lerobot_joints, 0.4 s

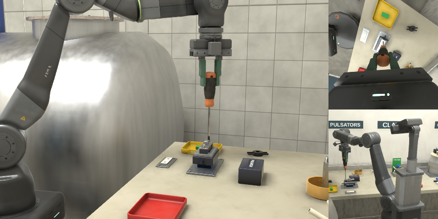R joints -28 34 50 0 96 95, 590 211 246, 0 0 -100, 92 39 0, 31. Torso joints 318. Camera 661 -903 367, -18 97 -18, 98 18 0
{"j1.pos": -28.2, "j2.pos": 34.4, "j3.pos": 49.5, "j4.pos": 0.1, "j5.pos": 95.9, "j6.pos": 95.2, "grip.pos": 28, "t1.pos": 318.1}

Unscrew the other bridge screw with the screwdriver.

{"j1.pos": -28.2, "j2.pos": 34.6, "j3.pos": 49.4, "j4.pos": 0.1, "j5.pos": 95.9, "j6.pos": 41.8, "grip.pos": 14, "t1.pos": 317.9}
